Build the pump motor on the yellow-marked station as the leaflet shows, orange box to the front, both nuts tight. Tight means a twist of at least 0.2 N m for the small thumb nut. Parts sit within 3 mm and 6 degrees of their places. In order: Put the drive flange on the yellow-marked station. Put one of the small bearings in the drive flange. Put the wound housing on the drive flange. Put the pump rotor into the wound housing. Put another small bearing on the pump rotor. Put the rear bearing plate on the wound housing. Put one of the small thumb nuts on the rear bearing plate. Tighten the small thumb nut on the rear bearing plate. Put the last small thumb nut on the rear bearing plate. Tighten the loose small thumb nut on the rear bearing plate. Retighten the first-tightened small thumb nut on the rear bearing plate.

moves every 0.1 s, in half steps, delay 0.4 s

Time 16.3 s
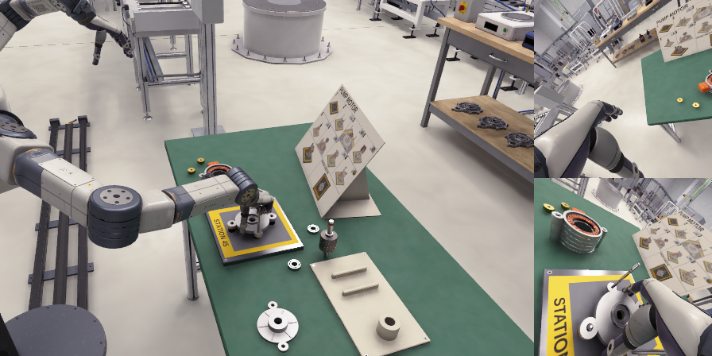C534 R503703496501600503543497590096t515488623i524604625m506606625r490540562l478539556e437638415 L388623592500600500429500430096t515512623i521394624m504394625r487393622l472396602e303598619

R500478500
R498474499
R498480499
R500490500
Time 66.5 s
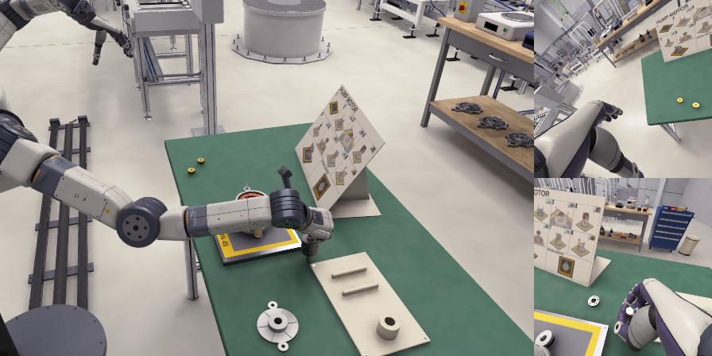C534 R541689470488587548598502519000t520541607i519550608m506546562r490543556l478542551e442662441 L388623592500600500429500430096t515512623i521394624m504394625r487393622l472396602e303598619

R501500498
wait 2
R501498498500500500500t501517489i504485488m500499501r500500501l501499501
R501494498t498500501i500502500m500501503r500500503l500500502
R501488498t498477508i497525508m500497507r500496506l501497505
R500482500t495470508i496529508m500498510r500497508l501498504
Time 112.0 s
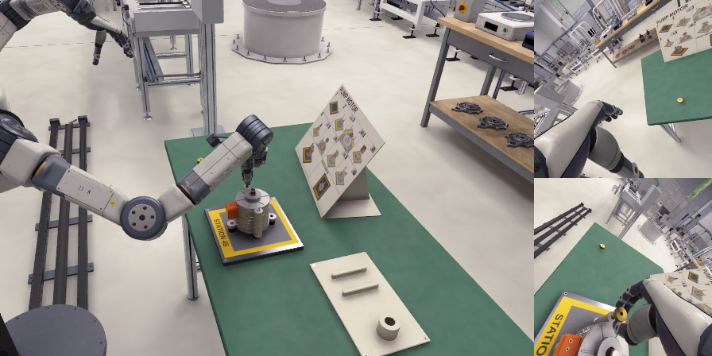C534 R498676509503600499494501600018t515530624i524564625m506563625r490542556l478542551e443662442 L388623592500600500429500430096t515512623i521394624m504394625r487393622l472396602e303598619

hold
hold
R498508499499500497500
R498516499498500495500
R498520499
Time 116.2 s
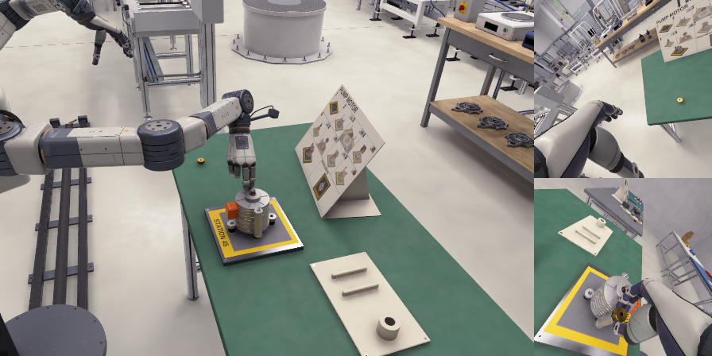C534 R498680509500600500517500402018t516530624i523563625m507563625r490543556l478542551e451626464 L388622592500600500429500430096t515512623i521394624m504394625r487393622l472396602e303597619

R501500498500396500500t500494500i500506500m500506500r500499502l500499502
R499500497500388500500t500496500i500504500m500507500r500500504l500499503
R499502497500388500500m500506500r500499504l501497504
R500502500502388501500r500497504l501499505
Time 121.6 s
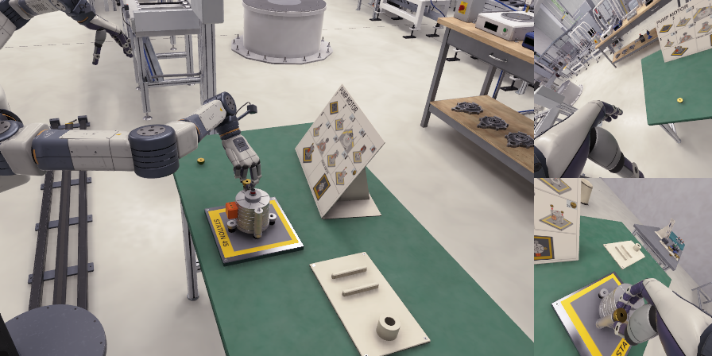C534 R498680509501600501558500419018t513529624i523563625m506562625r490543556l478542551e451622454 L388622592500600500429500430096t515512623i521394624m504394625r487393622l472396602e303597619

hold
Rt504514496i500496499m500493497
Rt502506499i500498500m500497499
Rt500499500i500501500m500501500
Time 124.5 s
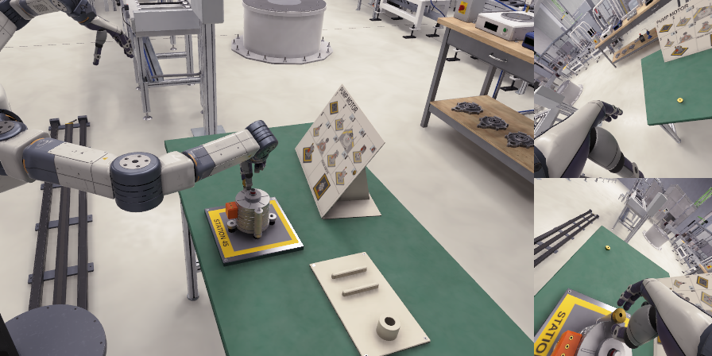C534 R498680509500600500486500599032t514523624i523570625m506570625r490540566l478539560e446628431 L388623592500600500429500430096t515512623i521394624m504394625r487393622l472396602e303597619

Rt500505500i500496500m500495500
Rt500500499m500499500
Rt500505499i500498500m500497499r500500499l500500499
Rt501510498i499495499m500494498r500500497l501500497
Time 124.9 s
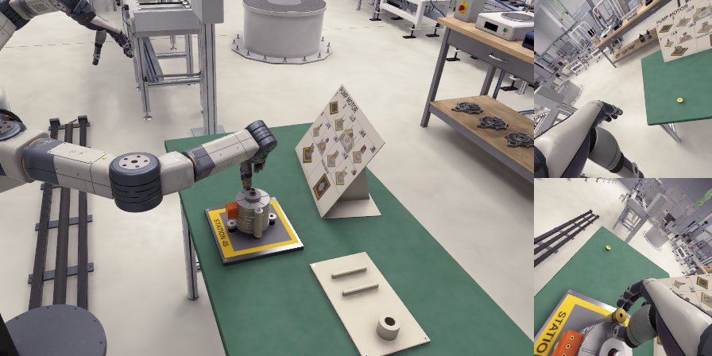C534 R498680509500600500486500599025t515526624i524565625m506565626r490540566l478539560e445628431 L388623592500600500429500430096t515512623i521394624m504394625r487393622l472396602e303597619

R500500500500518500500
R498500499499554502500t501510498i499494499m500494498r500500497l501501497
R498500499500582500500r500500497l501501497
R498500499500588500500t501511497i500494498m500494497r500500497
R498500499500586500500t502512497i499494498m500492497r500500497l500500498
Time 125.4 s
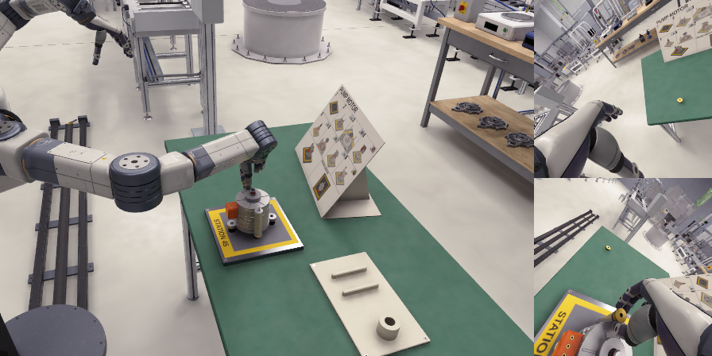C534 R498680509500600500487500599019t515528624i523563625m506562626r490540564l479539558e445628431 L388623592500600500429500430096t515512623i521394624m504394625r487393622l472396602e303597619

R500502500500586500500t503514496i499493497m499491496r500500497l500500498e487490479
R498500499500586500500l500500498
R498500499500586500500r500501498l500501498
R497500501498594499500
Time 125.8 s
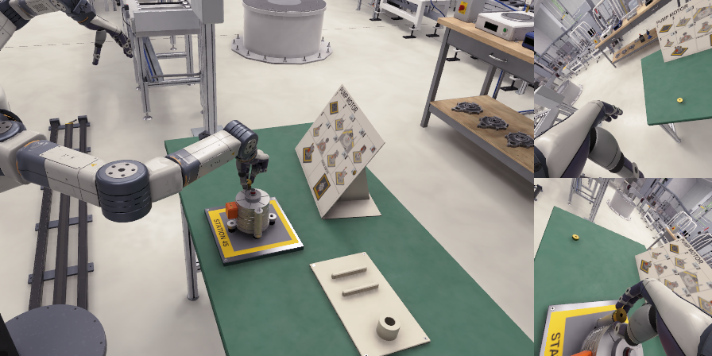C534 R498680509500600500538500593019t514529624i524562626m507563626r490540561l479540555e442628422 L388623592500600500429500430096t515512623i521394624m504394625r487393622l472396602e303597619

R497500501498602499500
R499500502498608499500r499501499l500501499e528480561
R499500502498612499500
R500500500498614499500
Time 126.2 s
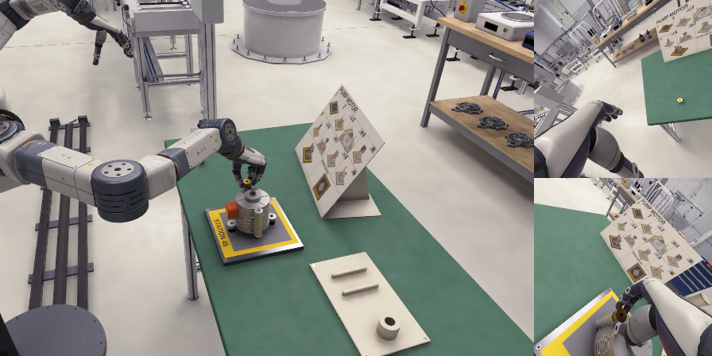C534 R498680509499600500583500556018t515529624i524562625m506562625r490540558l479540552e440626420 L388623592500600500429500430096t515512623i521394624m504394625r487393622l472396602e303597619

R499500502497616501500r500502499e530486603
R499500502499614502500
R499500502497612501500
R499500502497614501500e512500603
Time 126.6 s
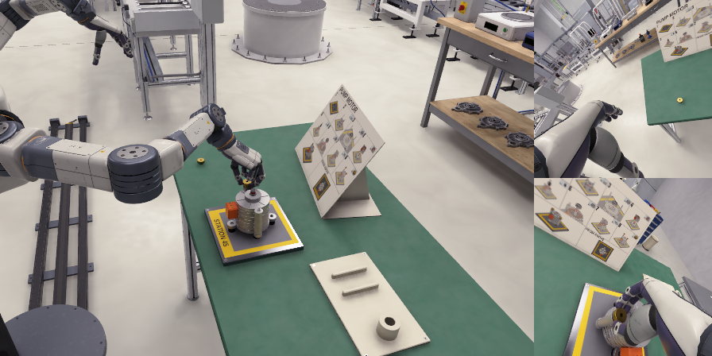C534 R498680509500600501599500485018t515529624i524562625m506562625r490541557l478542551e445623431 L388623592500600500429500430096t515512623i521394624m504394625r487393622l472396602e303597619

R497502501496614503500e503482602
R499500502499582502500e500478578
R499498502499538502500
R499498502500510500500
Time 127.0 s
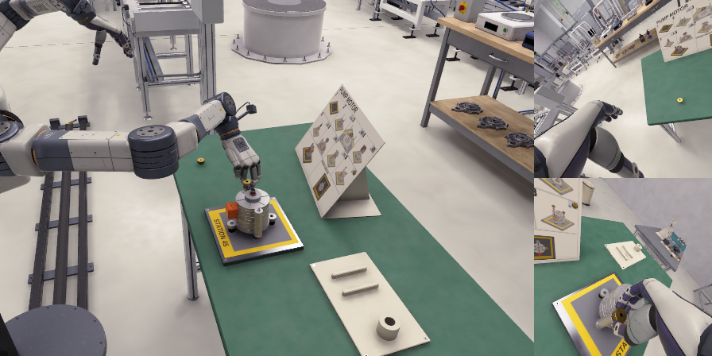C534 R498680509500600501559500420018t515529624i524562625m506562625r490543556l478542551e450622450 L388623592500600500429500430096t515512623i521394624m504394625r487393622l472396602e303597619

Rt501512497m500493497
R499500502t500511497m500493498
Rt500507498i499496499m500496498
Rt500502500i500499500m500499500
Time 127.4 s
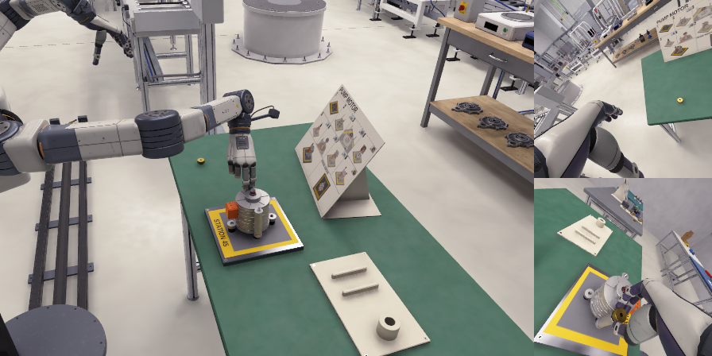C534 R498680509500600500517500401018t516529624i524562625m506562625r490543556l478542551e451619465 L388623592500600500429500430096t515512623i521394624m504394625r487393622l472396602e303597619

R500500500500486500500t500499500i500501500m500501500
R500500500500448500500t500496500i500503500m500503500
R500500500500412500500t500494500i500506500m500507500r500499501l500500501e497484432
R500500500500394500500t500496500i500506500m500508499r500497503l500500503
R498498499500388500500r500498506l500499503
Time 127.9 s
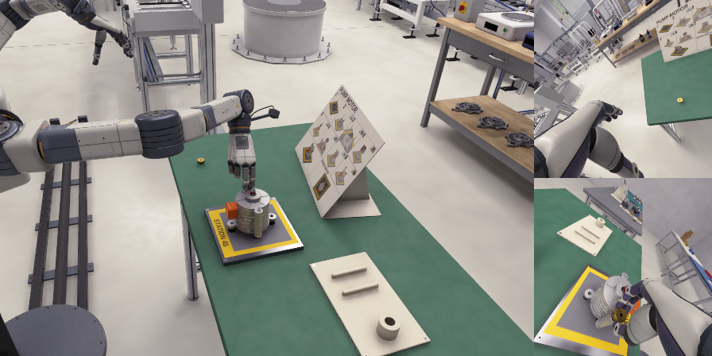C534 R498680509500600500517500401020t515528624i524563625m506563626r490543556l478542551e451619465 L388623592500600500429500430096t515512623i521394624m504394625r487393622l472396602e303597619

R499500497500388500500m501504500r500499506l501498505e482504396
R501500498500388500500m501500500r500500503
R501500498502388501500r500500502l500500503
R500500500503390499500r500500502l500500502e467518406
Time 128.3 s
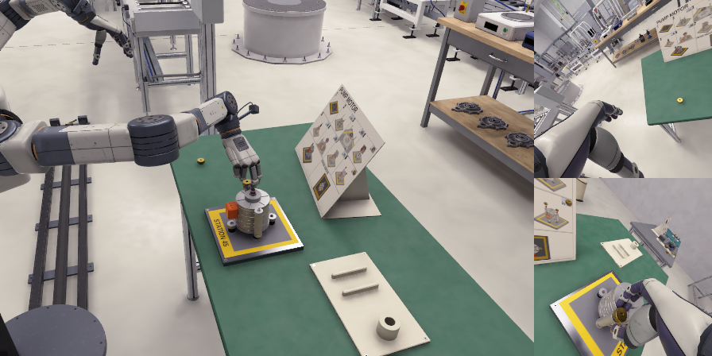C534 R498680509500600500570500429031t515523624i524570625m506570625r490541558l478541553e450617454 L388623592500600500429500430096t515512623i521394624m504394625r487393622l472396602e303597619

R501500498503392499500
R501500498503396499500r500500502
R504498497503404499500l500500501
R503498499503414499500
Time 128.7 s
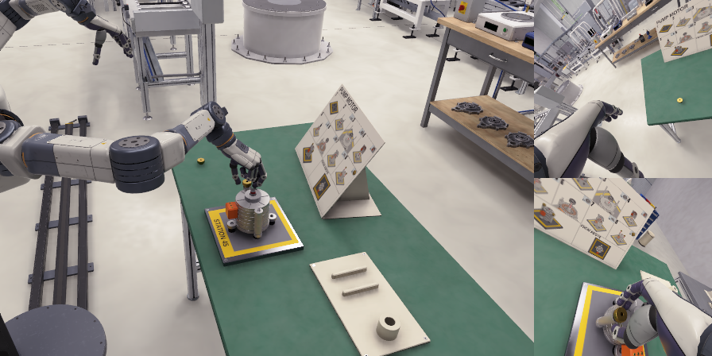C534 R498680509499600499600501498033t515523624i524571625m507571625r490540563l478540557e446619434 L388623592500600500429500430096t515512623i521394624m504394625r487393622l472396602e303597619

R503500499502418501500r500500501
R503500499502418501500l501499501
R503498499502416501500
R503498499501412498500
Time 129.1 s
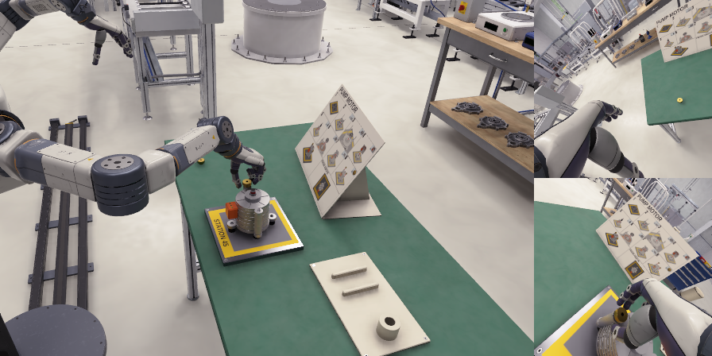C534 R498680509500600499578500563033t515523624i524571625m507571625r490540565l478540559e441623421 L388623592500600500429500430096t515512623i521394624m504394625r487393622l472396602e303598619

R502500501501404498500e526518549
R502500501502416501500
R499502502502450501500
hold
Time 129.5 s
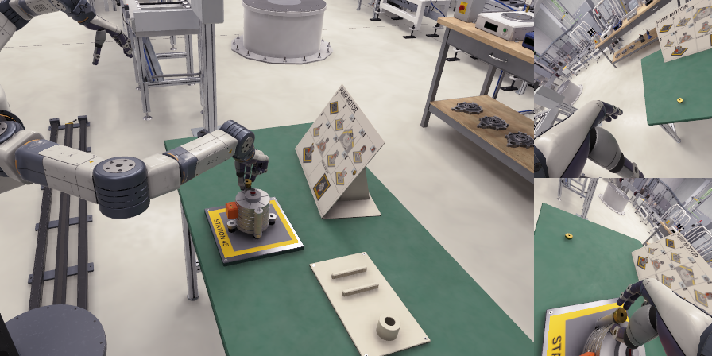C534 R498680509500600499532501595033t515523624i524571625m507571625r490540566l479539560e441625422 L388623592500600500429500430096t515512623i521394624m504394625r487393622l472396602e303598619

hold
hold
hold
hold
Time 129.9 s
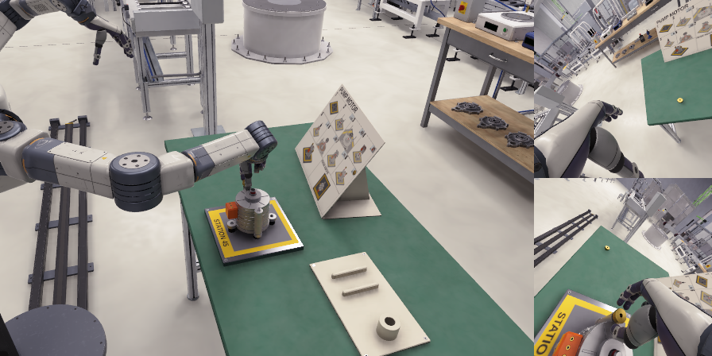C534 R498680509500600500486499599033t515523624i524571625m507571625r490540566l479539560e445628430 L388623592500600500429500430096t515512623i521394624m504394625r487393622l472396602e303597619

R502502501t500510500i499490500m500490500
R502502501t500503500i499498500m500499500r500500499l500500499
Rt500508498i499496499m499497499r500500498l500500498
Rt501512496i499496498m499497498r500500497l501500497
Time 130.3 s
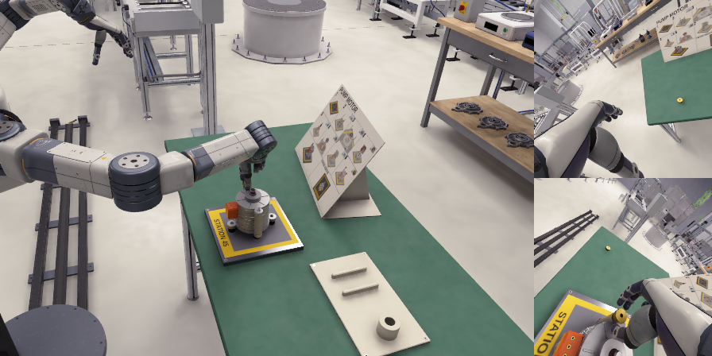C534 R498680509500600500486500599033t515523624i524571625m507571625r490540566l479539560e445628430 L388623592500600500429500430096t515512623i521394624m504394625r487393622l472396602e303597619

Rt501513496i500494498r500500497
R499500502500506500500t501512497m500496499r500500497l501500497
R499500502500538500500r500500497
R499500502498572499500i499495499r500500497l500500498
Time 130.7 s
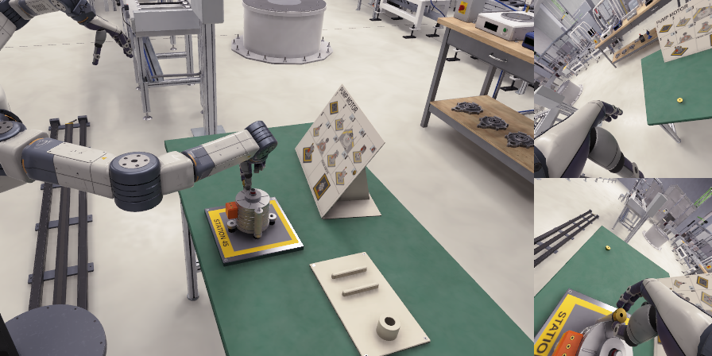C534 R498680509500600500486500599023t515528624i523565625m506567624r490540565l479539559e446628431 L388623592500600500429500430096t515512623i521394624m504394625r487393622l472396602e303597619

R499500502500588500500r500500497l500500498
R499500502502588501500t502512497m500497499l500500498
R501500503502584501500i499494499m500496499r500501497l500501498
R501500503500586500500
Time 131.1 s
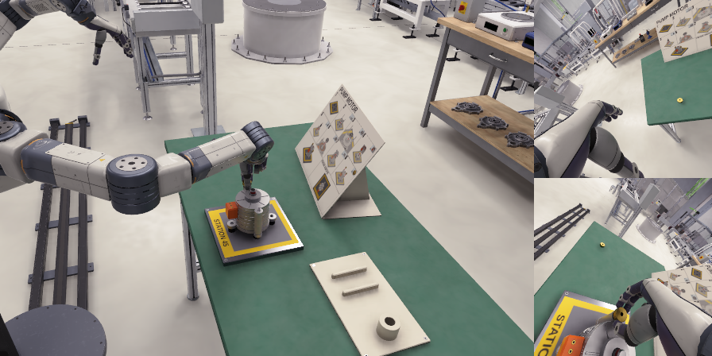C534 R498680509500600500502500600019t515530623i524564624m506564624r490540561l479539555e445628428 L388623592500600500429500430096t515512623i521394624m504394625r487393622l472396602e303597619

R501500503500588500500l500501499e502488505
R501500503500592500500
R501500503498598499500r499501499l500501499
R502502501498606499500
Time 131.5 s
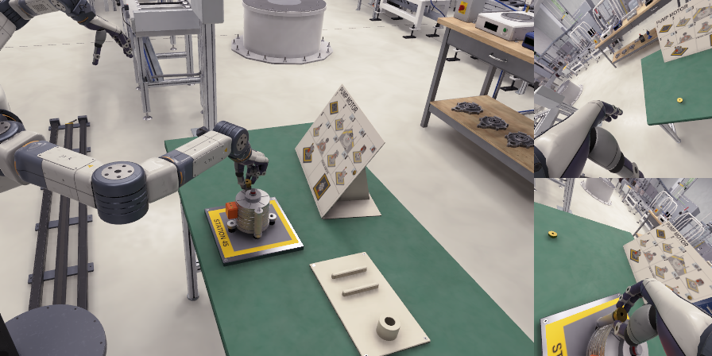C534 R498680509499600500558501581019t515530624i524564625m506564624r490540558l479540553e441627420 L388623592500600500429500430096t515512623i521394624m504394625r487393622l472396602e303597619

R502500501498610499500e533480577
R502500501498612499500t503512497r500502499l500501499
R502500501497614501500
R502502501499614502500e526486606
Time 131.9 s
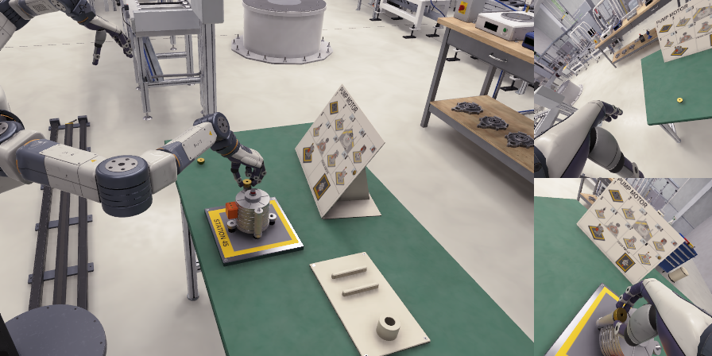C534 R498680509500600500595500530019t515530624i524564625m506564624r490541557l478541552e442625423 L388623592500600500429500430096t515512623i521394624m504394625r487393622l472396602e303597619

R502502501499614502500
R502500501497614501500
R500502500496614503500e509502603
R500502500498598503500e502486591
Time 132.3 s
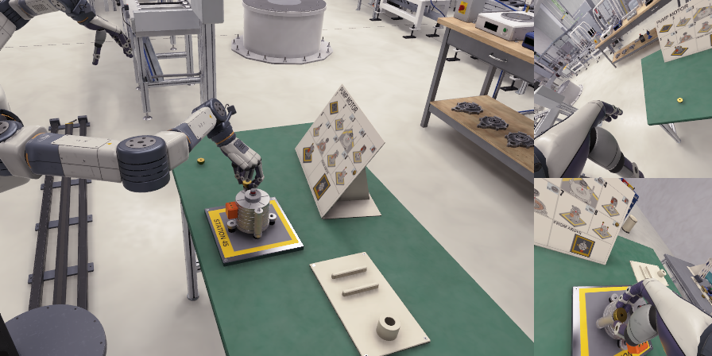C534 R498680509500600501590500456019t515530624i524563625m506564624r490543556l478542551e448622439 L388623592500600500429500430096t515512623i521394624m504394625r487393622l472396602e303597619

R500500500499558502500
hold
hold
Rt504512496
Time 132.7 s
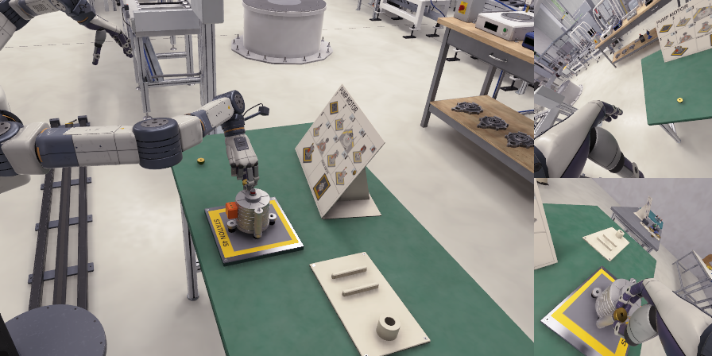C534 R498680509501600500533500406019t515530624i524563625m506564624r490543556l478542551e451622459 L388622592500600500429500430096t515512623i521394624m504394625r487393622l472396602e303597619

Rt503511497i499495498
Rt501504499i500498499m500499499
R500500500500498500500t499499500i500501500m500501500e499490502
R500500500500464500500t499497500i500503500m500503500e496474477
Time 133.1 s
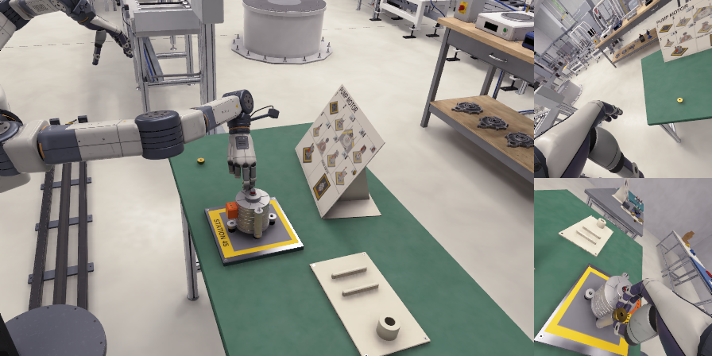C534 R498680509501600500518500402019t515530624i524564625m506564624r490543556l478542551e451620465 L388623592500600500429500430096t515512623i521394624m504394625r487393622l472396602e303597619

R500500500500420500500t500496500i500504500m500505500
R499500497499392502500
R499500497500384500500
R501502498500382500500t500499500
